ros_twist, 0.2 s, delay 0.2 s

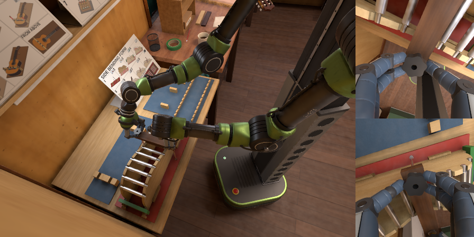R 672 -57 1020, -5 -4 -100, -67 -74 7, 27, tips 0 -23 144, 12 21 146, -12 21 146. L 520 34 1020, 2 6 -100, -22 -97 -7, 27, tips 0 23 144, 12 -21 146, -12 -20 146. Base. Camera 483 480 1846, -1 -56 -83, -98 17 -10

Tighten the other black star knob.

right_twist: {linear: {x: -0.005, y: 0.000, z: 0.001}, angular: {x: 0.00, y: 0.02, z: -0.10}}
right_gripper: {position: 0.031}
right_thumb: {thumb_x: 0.000, thumb_y: -0.028, thumb_z: 0.004}
right_index: {index_x: 0.000, index_y: 0.025, index_z: 0.004}
right_middle: {middle_x: 0.000, middle_y: 0.025, middle_z: 0.004}
left_twist: {linear: {x: 0.001, y: -0.003, z: 0.001}, angular: {x: 0.00, y: -0.03, z: -0.10}}
left_gripper: {position: 0.031}
left_thumb: {thumb_x: 0.000, thumb_y: 0.027, thumb_z: 0.004}
left_index: {index_x: 0.000, index_y: -0.026, index_z: 0.007}
left_middle: {middle_x: 0.000, middle_y: -0.021, middle_z: 0.005}
cmd_vel: {linear: {x: 0.000, y: 0.000}, angular: {z: 0.00}}
